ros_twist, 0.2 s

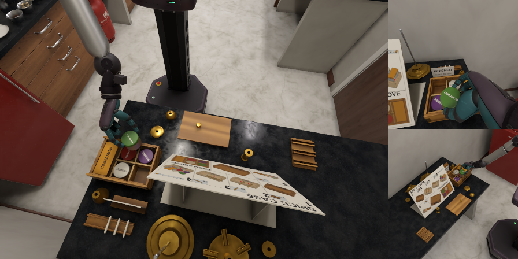R 700 59 149, 26 53 -81, 91 -42 2, 35, tips 15 13 125, 15 80 126, 6 46 62, -10 42 56, -22 41 51. Base. Camera 894 329 699, -44 -9 -90, -20 98 0

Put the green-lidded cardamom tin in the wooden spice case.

twist: {linear: {x: 0.180, y: 0.089, z: -0.004}, angular: {x: -0.02, y: -0.02, z: -0.68}}
gripper: {position: 0.020}
thumb: {thumb_x: 0.000, thumb_y: 0.000, thumb_z: 0.000}
index: {index_x: 0.000, index_y: 0.000, index_z: 0.000}
middle: {middle_x: 0.000, middle_y: 0.000, middle_z: 0.000}
ring: {ring_x: 0.000, ring_y: 0.000, ring_z: 0.000}
little: {little_x: 0.000, little_y: 0.000, little_z: 0.000}
cmd_vel: {linear: {x: 0.000, y: 0.000}, angular: {z: 0.00}}
